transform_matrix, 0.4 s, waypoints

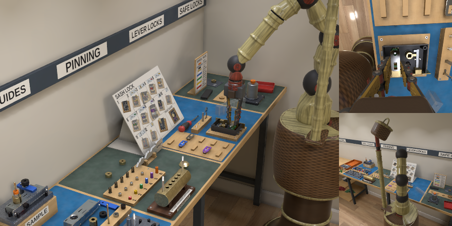R 362 187 74, 0 0 -100, 100 1 0, 23. Base. Camera -405 2231 1137, 43 -79 -43, -88 -48 0
matrix: -0.012 1.000 0.001 0.362 1.000 0.012 0.000 0.187 0.000 0.001 -1.000 0.074; gripper: 0.023
base: 0.000 0.000 0.000

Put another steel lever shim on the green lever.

matrix: -0.009 1.000 0.006 0.362 1.000 0.009 0.013 0.187 0.013 0.006 -1.000 0.059; gripper: 0.016
base: 0.000 -0.001 0.000
